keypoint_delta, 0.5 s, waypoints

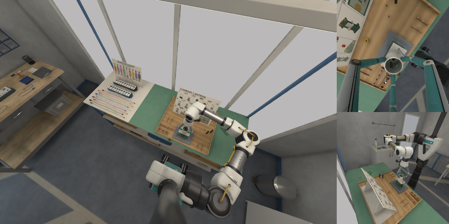R 152 963 350, -1 100 0, -42 0 -91, 49, tips 0 -28 199, 27 17 199, -27 16 199. Base. Camera 1138, 0 88 48, 100 0 0

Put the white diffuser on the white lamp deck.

R499503500502500503499500495t500498500i502501500m499501500 B500500500
